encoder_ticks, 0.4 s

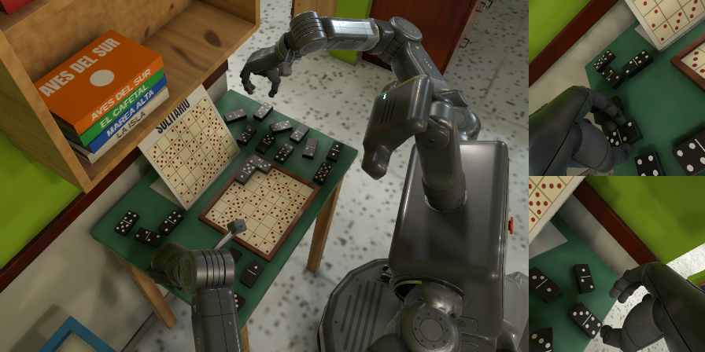R joints 105 63 -58 114 68 -89 45, 582 -291 70, 0 0 -100, 100 0 0, 39, tips 15 20 124, 24 74 125, 7 74 125, -10 40 66, -21 39 60. L joints 114 60 -80 119 70 -73 46, 572 210 18, 0 0 -100, -96 26 0, 24, tips 15 -28 124, 24 -66 126, 6 -66 125, -10 -40 64, -21 -40 57. Torso joints 55. Base. Camera 301 473 877, 19 -53 -83, -94 -34 0
3239,2764,1390,3341,2827,1040,2564,39,15,20,124,24,74,125,7,74,125,-10,40,66,-21,39,60,3348,2734,1142,3400,2842,1223,2568,24,15,-28,124,24,-66,126,6,-66,125,-10,-40,64,-21,-40,57,55,0,0,2048

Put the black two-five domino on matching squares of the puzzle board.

3238,2765,1390,3342,2827,1041,2564,39,15,20,124,24,73,125,6,74,125,-10,40,67,-22,40,60,3398,2713,1151,3391,2908,1205,2525,8,16,-42,121,23,-58,124,6,-59,122,-10,-40,60,-20,-40,54,56,0,0,2048
